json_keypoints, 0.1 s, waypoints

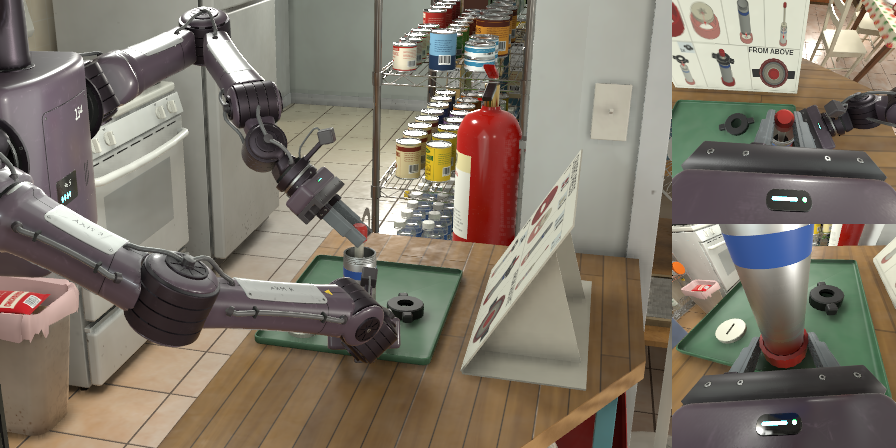R 540 155 25, -12 89 -44, 99 13 0, 67. L 539 164 196, 76 -17 -63, -22 -98 -1, 24. Base. Camera 627 -1220 729, -9 93 -35, 100 9 0
{"right": {"points": [554.3, 48.5, 78.5, 497.3, 149.5, 25.2, 583.2, 160.8, 25.2]}, "left": {"points": [447.9, 183.5, 272.0, 534.1, 141.9, 196.3, 543.8, 185.3, 196.6]}, "base": [0.0, 0.0, 0.000]}

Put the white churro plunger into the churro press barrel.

{"right": {"points": [554.2, 48.7, 78.1, 502.1, 150.4, 25.1, 578.5, 160.4, 25.2]}, "left": {"points": [448.0, 183.8, 271.6, 531.3, 131.0, 195.6, 546.0, 195.8, 195.7]}, "base": [0.0, -0.3, 0.000]}
